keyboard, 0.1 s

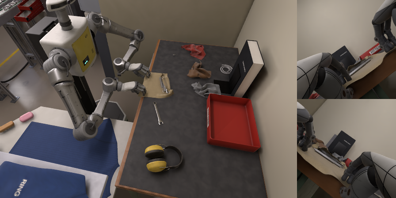R -53 898 771, 65 76 -4, 76 -65 -4, 14, tips 17 38 133, 24 67 134, 6 70 135, -11 66 132. L -22 902 929, 71 66 -24, -62 75 22, 16, tips 16 -37 133, 25 -68 135, 6 -71 134, -11 -66 132. Base. Camera 1820, -1 78 62, 100 1 0

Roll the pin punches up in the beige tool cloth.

R> a1 r1 x3 index 0 -1 0 L> r1 j1 x13 thumb 0 1 0
